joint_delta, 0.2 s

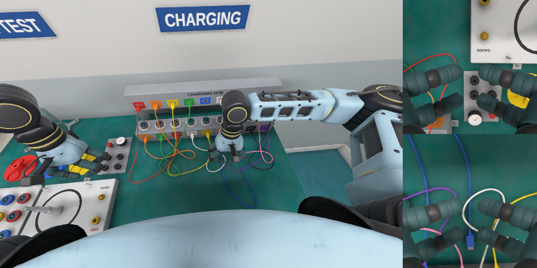R joints 84 45 -94 128 96 -87 -6, 295 -112 868, -25 1 -97, 4 100 0, 14, tips 19 -15 109, 19 15 109, -19 16 109, -19 -15 109. L joints 106 92 -99 140 104 -102 -40, 268 303 945, -20 0 -98, 0 100 0, 14, tips 19 15 109, 19 -15 109, -19 -15 109, -19 15 109. Torso joints 644. Base. Head -6 57. Camera 122 -6 1330, 53 -5 -84, -10 -100 0

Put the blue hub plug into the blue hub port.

R493499497482493506482500t500501500i500499500m500499500r500500500 L500500500500500500500499t500500500i500500500m500500500r500500500 B500500500
